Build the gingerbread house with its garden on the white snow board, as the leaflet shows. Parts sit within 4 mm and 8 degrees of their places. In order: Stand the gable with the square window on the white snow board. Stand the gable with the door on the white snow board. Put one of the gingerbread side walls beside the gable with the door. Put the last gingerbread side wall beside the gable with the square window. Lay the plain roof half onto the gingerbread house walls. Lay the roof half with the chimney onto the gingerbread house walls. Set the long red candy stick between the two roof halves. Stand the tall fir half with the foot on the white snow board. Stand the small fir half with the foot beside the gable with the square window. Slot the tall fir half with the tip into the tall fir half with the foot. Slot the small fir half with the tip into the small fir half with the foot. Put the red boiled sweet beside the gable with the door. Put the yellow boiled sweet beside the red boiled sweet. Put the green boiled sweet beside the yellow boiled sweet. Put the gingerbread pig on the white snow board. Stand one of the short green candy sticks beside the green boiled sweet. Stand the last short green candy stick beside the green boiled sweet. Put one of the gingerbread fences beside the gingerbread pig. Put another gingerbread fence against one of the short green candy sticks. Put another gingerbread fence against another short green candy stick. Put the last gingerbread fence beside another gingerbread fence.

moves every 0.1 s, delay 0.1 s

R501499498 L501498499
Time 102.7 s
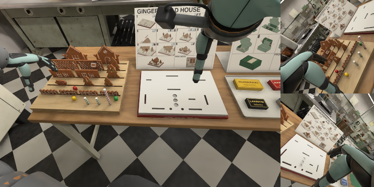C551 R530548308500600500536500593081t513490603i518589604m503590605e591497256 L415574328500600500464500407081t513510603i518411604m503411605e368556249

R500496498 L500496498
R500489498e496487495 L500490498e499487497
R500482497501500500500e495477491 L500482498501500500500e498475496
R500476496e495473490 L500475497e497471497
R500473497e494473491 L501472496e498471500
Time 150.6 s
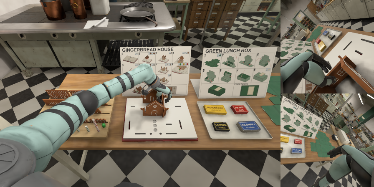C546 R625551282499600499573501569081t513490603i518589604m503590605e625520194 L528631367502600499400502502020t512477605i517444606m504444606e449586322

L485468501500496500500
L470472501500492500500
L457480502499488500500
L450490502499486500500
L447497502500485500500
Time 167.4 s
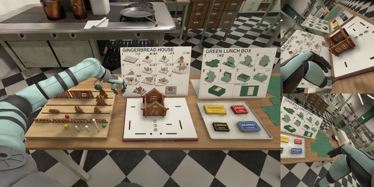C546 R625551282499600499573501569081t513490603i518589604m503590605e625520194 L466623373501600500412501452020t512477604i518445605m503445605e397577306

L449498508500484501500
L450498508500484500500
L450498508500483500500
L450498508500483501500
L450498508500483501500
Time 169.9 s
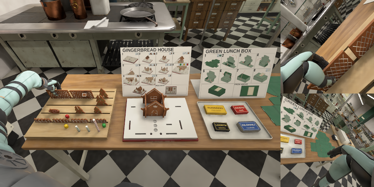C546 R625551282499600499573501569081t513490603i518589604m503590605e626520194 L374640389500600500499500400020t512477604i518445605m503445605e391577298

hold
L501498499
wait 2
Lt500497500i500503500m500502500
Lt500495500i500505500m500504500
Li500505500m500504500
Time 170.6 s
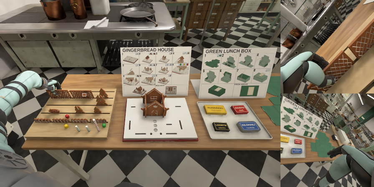C546 R625551282499600499573501569081t513490603i518589604m503590605e626520194 L375640389500600500499500400016t512475604i518447605m503446605e391577298

Lt500496500i500506500m500504500
Lt500496500i500506500m500504500
Lt500496500i500506500m500504500
Lt500496500i500506499m500504500
Lt500501500i500502499m500504500
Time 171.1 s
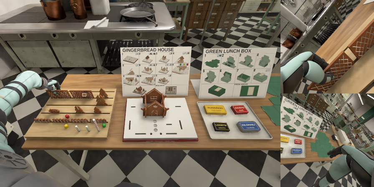C546 R625551282499600499573501569081t513490603i518589604m503590605e626520194 L375640389500600500499500400004t513470605i518454606m503453605e391577298

Lm500505500
Lt500498499m500503500
Lt501492498i500504499m500500499
Lt501487496i499507498m500500499
Lt501485495i499509497m500502498
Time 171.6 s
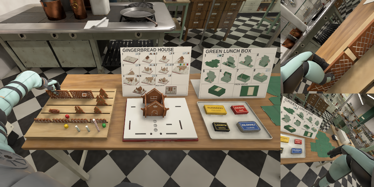C546 R625551282499600499573501569081t513490603i518589604m503590605e626520194 L375640389500600500499500400003t513470604i518455605m503454605e391577298

Lt501487496
Lm501504498
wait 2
L501487499
L501474499
L501465498
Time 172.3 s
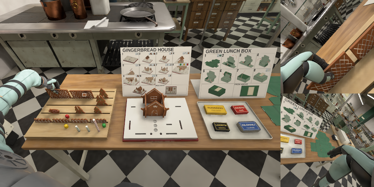C546 R625551282500600499573501569081t513490603i518589604m503590605e626520194 L375635389500600500499500400002t513469604i518455606m504454605e389574297

L501459498
L502452499500501500500
L505447499
L508446498499502501500
L511446497498503501500
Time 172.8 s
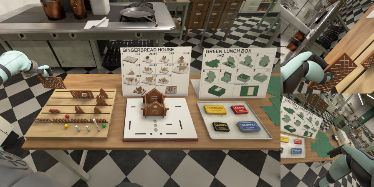C546 R625551282500600499573501569081t513490603i518589604m503590605e626520194 L377609389499600499497499400002t512469604i518455606m504454605e383560294

L517448496498505501500
L524452495497508502500
L533465494495511504500
L542479493494513505500
L549493492494514506500
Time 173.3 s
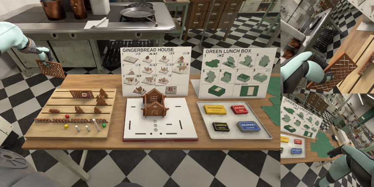C546 R625552282500600499573501569081t513490603i518589604m503590605e626520194 L392589387491599493481491402002t512469604i518455606m504454605e383549295

L552504491494515506500
L552508490493516506500
L553509490493516506500
L553509491493516506500
L552509491493516505500
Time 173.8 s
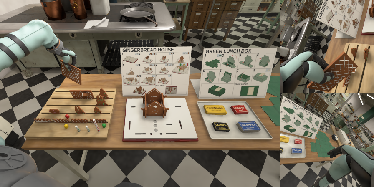C546 R625551282500600499573501569081t513490603i518589604m503590605e626520194 L420594382475596485456475414002t512469604i518455606m504454605e389554303

L552509491493516505500
L552510490494516506500
L553509490494515506500
L552509490493515506500t502489496i499510496
L552509490493516506500
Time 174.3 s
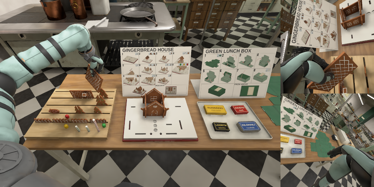C546 R625551282500600499573501569081t513490603i518589604m503590605e626520194 L449600377459590483436459435002t512469604i518455605m504454605e403560316

L552510490494516506500
L551510490494515506500
L551509490494515506500
L551509490494516506500
L551510489493516506500
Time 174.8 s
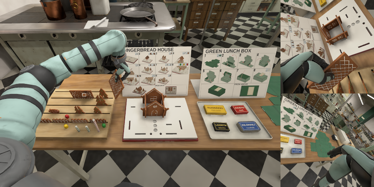C546 R625552282500600499573501569081t513490603i518589604m503590605e625520194 L477606373444582487427444462002t512469604i517456605m504454605e427564327

L551509489494515506500
L551509490494515506500
L550510490494516506500
L548510490495515506500
L538513491496512504500
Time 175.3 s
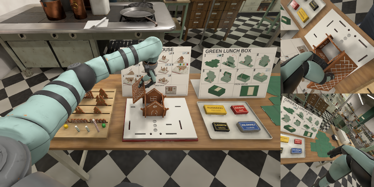C546 R625552282499600499573501569081t513490603i518589604m503590605e625520194 L505612368431572496428431492002t512469604i517456605m504454605e458565329

L526515493497509503500
L512514497
L501511499
hold
L498500499
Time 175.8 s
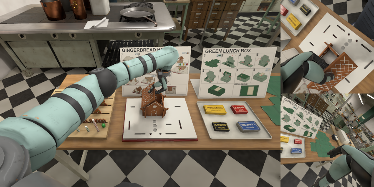C546 R625552282499600499573501569081t513490603i518589604m503590605e625520194 L512618367429570499430429500002t512469604i517456605m504454605e468568326

L499499499
hold
hold
hold
L497498500
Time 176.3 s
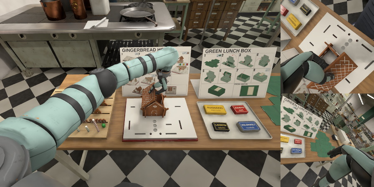C546 R625552282499600499573501569081t513490603i518589604m503590605e625520194 L512619367429570499430429499002t512469604i517456605m504454605e468568326

L496499499
L497499499
hold
hold
hold
L499501499500499500500
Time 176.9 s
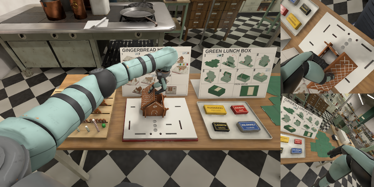C546 R625552282499600499573501569081t513490603i518589604m503590605e625520194 L512619367429570499430429499002t512469604i517456605m504454605e468568326

L498503499501498499500
L498504499502497499500
L499504499502496500500m499503499
L499504499501497500500
L499504499
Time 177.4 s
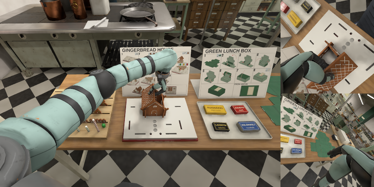C546 R625552282499600499573501569081t513490603i518589604m503590605e625520194 L512621367429571497430429494002t512469604i517456605m503454605e468569326

L499504499
L499504499
L498504499
L498504499
L498502499
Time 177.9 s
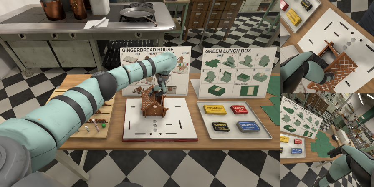C546 R625552282499600499573501569081t513490603i518589604m503590605e625520194 L512625367429571497429429494002t512469604i517456605m503454605e468571325

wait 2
Lt502492497i500507497m500501499
Lt501498499i500502499m500500499
Lt500501500i500499500m500499500
Lt500501500i500498500m500499500
L499499499t500501500i500498500m500498500
Lt500502500i500497500m500497500
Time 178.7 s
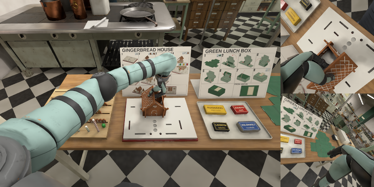C546 R625552282499600499573501569081t513490603i518589604m503590605e625520194 L512625367429571497429429494005t512472605i518454605m503453605e469571325

Lt500504500i499496500m500495500
hold
Lt500501500i500496500
hold
Lt501499500
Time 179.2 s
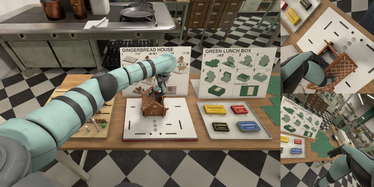C546 R625552282499600499573501569081t513490603i518589604m503590605e625520194 L512625367429571497429429494014t512475605i517449605m503448605e469571325

Lm501500500
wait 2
L505492500t500503500i500496500m500496500
L512484500t500509500i500490500m500491500
L516481499t500509500i500490500m500490500
L516479499t500507500
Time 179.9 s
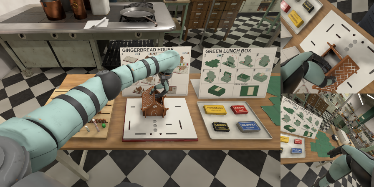C546 R625552282499600499573501569081t513490603i518589604m503590605e625520194 L517620367429571497429429494028t513481605i518440605m504441605e475567324

L507476500501500499500
L495474501501500497500
L477477503501501494500
L460483505502502492500
L450493506503502490500
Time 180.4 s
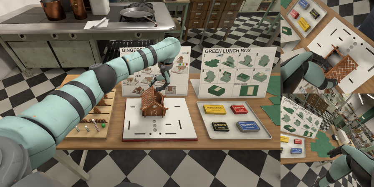C546 R625552282499600499573501569081t513490603i518589604m503590605e624520194 L511609369435576500424436493034t513484605i518438605m504437605e461565329

L446502506503502489500
L445506505503502489500
L446507505503503490500
L446507506503503490500e447516484
L446507506503502489500e451515481
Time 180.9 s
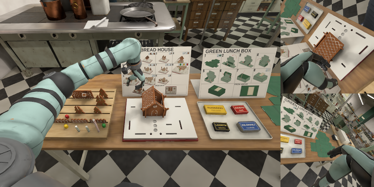C546 R625552282499600499573501569081t513490603i518589604m503590605e625520194 L483612372453588509412453494034t513484605i518438605m504437605e427573325

L446507506502502489500e454512478
L446508506503502490500
L446508506503502490500
L447507506503503490500
L447507506504503490500
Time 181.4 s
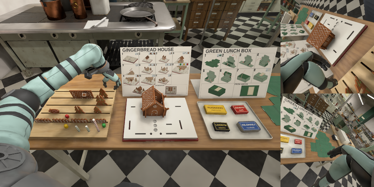C546 R625551282499600499573501569081t513490603i518589604m503590605e626520194 L454617376473595516404473496034t513484605i518438605m504437605e404578311

L448508506504502490500
L448508506503502490500
L449509506503503490500
L454512505503502491500
L459515505503502492500
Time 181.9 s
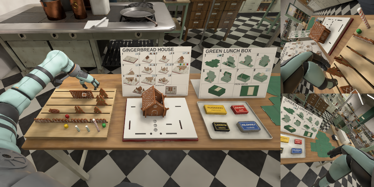C546 R625551282499600499573501569081t513490603i518589604m503590605e626520194 L427623380494597523400494499034t513484605i518438605m504437605e395581301

L469519505503502494500
L480522504502501497500
L490520503
L499517504
L501515503
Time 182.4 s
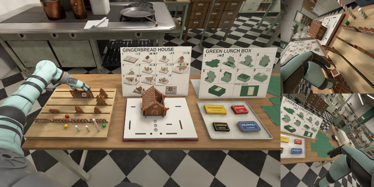C546 R625551282499600499573501569081t513490603i518589604m503590605e626520194 L417634383501597526400500501034t513484605i518438605m504437605e400585303

L501512502500500500500
L500506501
hold
hold
hold
hold
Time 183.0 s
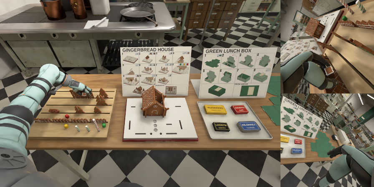C546 R625551282499600499573501569081t513490603i518589604m503590605e626520194 L417638384501597526400500501034t513484605i518438605m504437605e402586305

L501498499
L502498499
hold
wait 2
Lt500494500i500505500m500504500
hold
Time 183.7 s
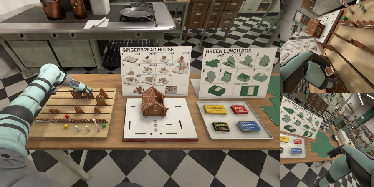C546 R625551282499600499573501569081t513490603i518589604m503590605e626520194 L417638384501597526400500501032t513483605i518439605m504438605e402586305

Lt500494500i500505500m500504500
Lt500495500i500505500m500504500
Lt500496500i500505500m500504500
Lt500496500i500505500m500504500
Lt500500499i500501500m500504500
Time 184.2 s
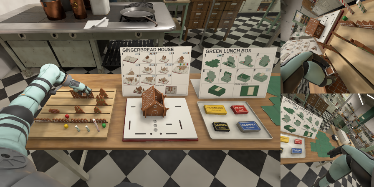C546 R625551282499600499573501569081t513490603i518589604m503590605e626520194 L417638384501597526400500501018t513476605i518446606m504445605e402586305

Lm500504501
Lt500496499i500503499m499500500
Lt501489498i500507498m500501499
Lt501483496i500510497m500502498
Lt502483495i499511497m500504498
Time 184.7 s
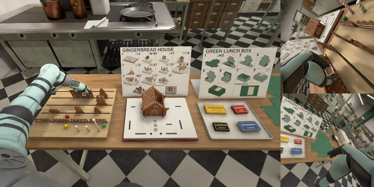C546 R625551282499600499573501569081t513490603i518589604m503590605e626520194 L417638384501597526400500501016t513474604i518447605m503446605e402586305

Li499512496m500505498
hold
hold
L500487499
L500475499
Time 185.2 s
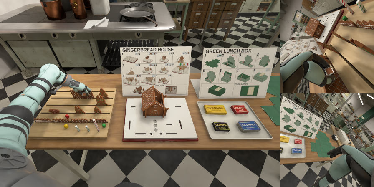C546 R625551282499600499573501569081t513490603i518589604m503590605e626520194 L417636384501597526400500501015t513474604i517447605m503446605e401585304

L502466499500499500500
L504458499
L509453498498497498500
L516451497497493497500
L526458496496489495500
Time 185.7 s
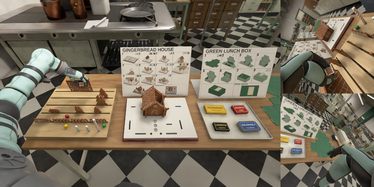C546 R625551282500600499573501569081t513490603i518589604m503590605e626520194 L421614384500597524400502495015t513474604i517447605m503446605e395577303

L534469496494486493500
L538480496493485493500
L540488496493484493500
L540492496493484492500
L540493496494484492500
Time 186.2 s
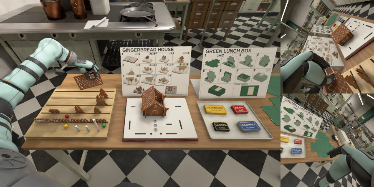C546 R625551282499600499573501569081t513490603i518589604m503590605e626520194 L442604382507599512407511466015t513474604i517447605m503446605e394575303

L540494495494484492500
L539493495494484492500
L539493496494484493500
L539493496493484493500
L540493495493484492500e512505509
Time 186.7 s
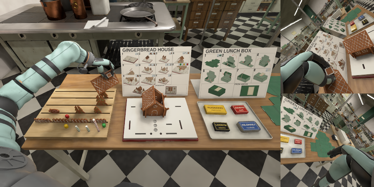C546 R625551282500600499573501569081t513490603i518589604m503590605e626520194 L464601380518598503424516437015t513474604i517447605m503446605e397575306

L540493495494484492500
L539493495494484493500
L538493495494484493500
L538493495494484493500
L539493495493484493500
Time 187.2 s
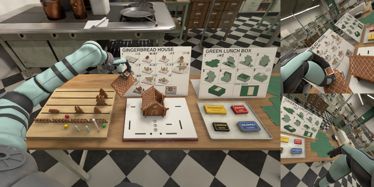C546 R625551282499600499573501569081t513490603i518589604m503590605e625520194 L486598377530595499449515415015t513474604i517447605m503446605e406577312

L539493494493484493500
L538493494494484493500t501485495
L538493495494484493500
L538494495493484493500
L536500495494484493500e535512508
